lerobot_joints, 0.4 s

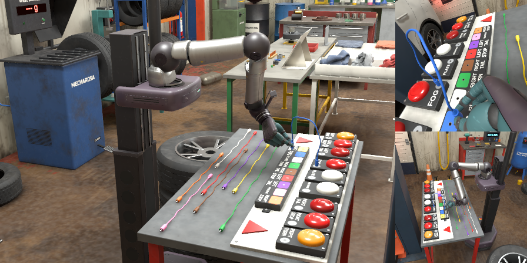R joints -5 82 40 104 57 -89 53, 520 157 85, 80 13 -58, 3 -98 -18, 0, tips 10 36 124, 16 57 126, 7 45 64, -10 43 56, -22 42 51. Torso joints 879. Base. Camera 877 -1640 764, -37 87 -33, 92 38 -2
{"j1.pos": -4.9, "j2.pos": 81.7, "j3.pos": 39.9, "j4.pos": 104.1, "j5.pos": 56.6, "j6.pos": -88.8, "j7.pos": 53.3, "grip.pos": 0, "thumb_x.pos": 10.4, "thumb_y.pos": 35.9, "thumb_z.pos": 124.1, "index_x.pos": 15.8, "index_y.pos": 57.0, "index_z.pos": 126.2, "middle_x.pos": 6.7, "middle_y.pos": 44.9, "middle_z.pos": 63.7, "ring_x.pos": -9.8, "ring_y.pos": 42.9, "ring_z.pos": 56.4, "little_x.pos": -22.0, "little_y.pos": 42.0, "little_z.pos": 50.9, "t1.pos": 878.6, "forward.pos": 0.0, "left.pos": 0.0, "turn_left.pos": 0.0}

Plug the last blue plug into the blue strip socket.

{"j1.pos": -5.1, "j2.pos": 82.4, "j3.pos": 39.8, "j4.pos": 100.8, "j5.pos": 56.6, "j6.pos": -87.0, "j7.pos": 51.2, "grip.pos": 0, "thumb_x.pos": 13.6, "thumb_y.pos": 48.6, "thumb_z.pos": 120.1, "index_x.pos": 18.0, "index_y.pos": 43.7, "index_z.pos": 121.4, "middle_x.pos": 6.6, "middle_y.pos": 44.9, "middle_z.pos": 64.0, "ring_x.pos": -10.0, "ring_y.pos": 42.1, "ring_z.pos": 56.9, "little_x.pos": -21.7, "little_y.pos": 42.2, "little_z.pos": 50.7, "t1.pos": 878.6, "forward.pos": -0.2, "left.pos": 0.1, "turn_left.pos": 0.0}
